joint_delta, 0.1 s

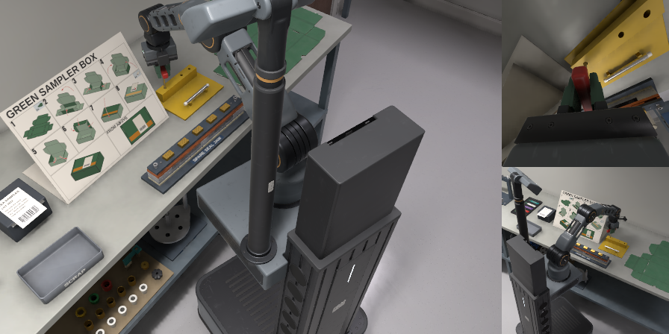R joints -5 46 75 0 60 -162, 612 45 115, -1 0 -100, -23 -97 0, 17. Torso joints 490. Base. Camera -544 569 1168, 50 -38 -77, -59 -81 2

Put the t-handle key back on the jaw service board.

R500502508500485505484 B500500500
